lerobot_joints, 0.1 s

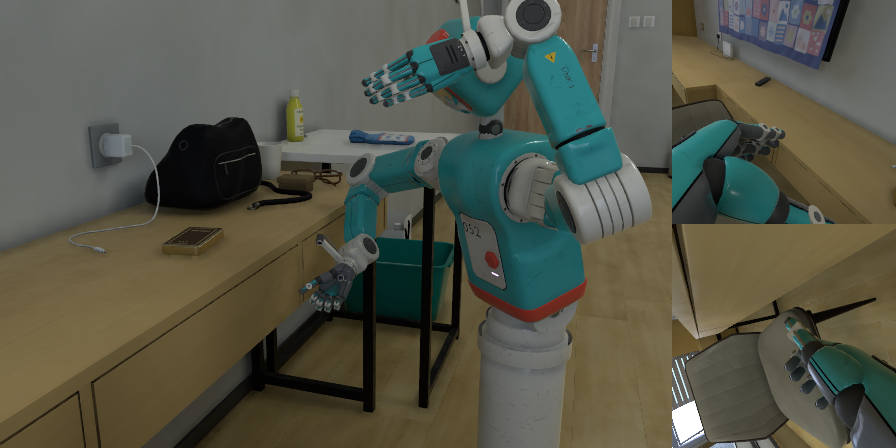R joints 52 79 -86 128 91 26 120, 342 -112 647, 49 77 41, 55 10 -83, 0, tips 42 64 52, 15 53 69, 3 55 74, -9 52 70, -21 45 60. L joints 117 59 -33 105 88 -91 96, 373 165 988, 36 -81 -46, -91 -42 3, 63, tips 10 8 81, 14 -69 82, 3 -70 83, -8 -70 80, -19 -69 68. Torso joints 70. Camera 742 831 1020, -40 -88 -26, -91 41 -1
{"right_j1.pos": 51.6, "right_j2.pos": 78.7, "right_j3.pos": -85.9, "right_j4.pos": 128.2, "right_j5.pos": 90.7, "right_j6.pos": 25.8, "right_j7.pos": 119.9, "right_grip.pos": 0, "right_thumb_x.pos": 42.1, "right_thumb_y.pos": 63.6, "right_thumb_z.pos": 52.4, "right_index_x.pos": 15.5, "right_index_y.pos": 52.8, "right_index_z.pos": 68.9, "right_middle_x.pos": 3.2, "right_middle_y.pos": 55.4, "right_middle_z.pos": 73.6, "right_ring_x.pos": -9.2, "right_ring_y.pos": 52.1, "right_ring_z.pos": 69.7, "right_little_x.pos": -20.5, "right_little_y.pos": 45.3, "right_little_z.pos": 60.4, "left_j1.pos": 117.5, "left_j2.pos": 58.7, "left_j3.pos": -32.6, "left_j4.pos": 104.6, "left_j5.pos": 87.6, "left_j6.pos": -90.9, "left_j7.pos": 95.8, "left_grip.pos": 100, "left_thumb_x.pos": 9.9, "left_thumb_y.pos": 7.6, "left_thumb_z.pos": 81.4, "left_index_x.pos": 13.9, "left_index_y.pos": -69.4, "left_index_z.pos": 82.1, "left_middle_x.pos": 2.6, "left_middle_y.pos": -69.7, "left_middle_z.pos": 82.7, "left_ring_x.pos": -8.3, "left_ring_y.pos": -70.2, "left_ring_z.pos": 80.2, "left_little_x.pos": -18.6, "left_little_y.pos": -68.6, "left_little_z.pos": 67.6, "t1.pos": 69.8}

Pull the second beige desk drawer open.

{"right_j1.pos": 42.1, "right_j2.pos": 65.3, "right_j3.pos": -87.9, "right_j4.pos": 113.5, "right_j5.pos": 89.2, "right_j6.pos": 46.0, "right_j7.pos": 120.2, "right_grip.pos": 0, "right_thumb_x.pos": 41.7, "right_thumb_y.pos": 63.7, "right_thumb_z.pos": 52.4, "right_index_x.pos": 15.5, "right_index_y.pos": 52.7, "right_index_z.pos": 68.9, "right_middle_x.pos": 3.2, "right_middle_y.pos": 55.3, "right_middle_z.pos": 73.6, "right_ring_x.pos": -9.2, "right_ring_y.pos": 52.0, "right_ring_z.pos": 69.7, "right_little_x.pos": -20.6, "right_little_y.pos": 45.3, "right_little_z.pos": 60.3, "left_j1.pos": 117.4, "left_j2.pos": 58.7, "left_j3.pos": -32.6, "left_j4.pos": 104.6, "left_j5.pos": 87.5, "left_j6.pos": -90.9, "left_j7.pos": 95.8, "left_grip.pos": 100, "left_thumb_x.pos": 9.9, "left_thumb_y.pos": 7.6, "left_thumb_z.pos": 81.4, "left_index_x.pos": 13.9, "left_index_y.pos": -69.4, "left_index_z.pos": 82.1, "left_middle_x.pos": 2.6, "left_middle_y.pos": -69.7, "left_middle_z.pos": 82.7, "left_ring_x.pos": -8.3, "left_ring_y.pos": -70.2, "left_ring_z.pos": 80.2, "left_little_x.pos": -18.6, "left_little_y.pos": -68.6, "left_little_z.pos": 67.6, "t1.pos": 69.8}
